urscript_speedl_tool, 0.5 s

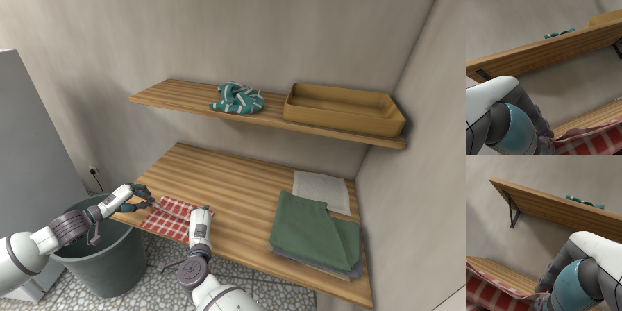R -109 645 527, -10 66 75, 14 -73 67, 0, tips 21 46 154, 29 64 155, 6 63 155. L -316 639 603, 56 65 51, -30 74 -60, 0, tips 21 -46 154, 29 -64 155, 5 -64 155. Base. Camera 1504, 1 57 82, 100 -2 0

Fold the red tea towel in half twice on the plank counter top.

speedl(in_tool([0.002, -0.038, 0.002, -0.02, 0.00, -0.01]), a=5) # right
rq_move(254) # right
set_thumb([0.000, 0.000, 0.000]) # right
set_index([0.000, 0.000, 0.000]) # right
set_middle([0.000, 0.000, 0.000]) # right
speedl(in_tool([0.003, 0.040, 0.001, 0.02, 0.00, 0.01]), a=5) # left
rq_move(255) # left
set_thumb([0.000, 0.000, 0.000]) # left
set_index([0.000, 0.000, 0.000]) # left
set_middle([0.000, 0.000, 0.000]) # left
set_base([0.000, 0.000, 0.000])
